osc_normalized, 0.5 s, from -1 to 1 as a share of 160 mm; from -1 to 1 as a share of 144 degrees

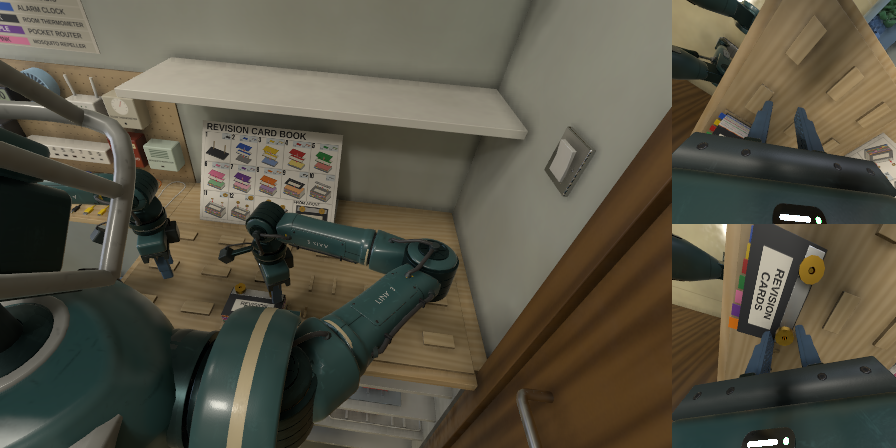R 366 -141 81, 0 0 -100, 86 51 0, 32. L 372 99 122, 0 0 -100, 90 43 0, 32. Base. Camera -96 -286 700, 76 3 -65, 9 -99 6

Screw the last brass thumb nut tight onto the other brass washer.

[0.000, -0.005, 0.001, 0.001, 0.000, 0.418, 0.42, 0.000, 0.000, 0.000, 0.000, 0.000, 0.000, 0.42, 0.000, 0.000, 0.000]
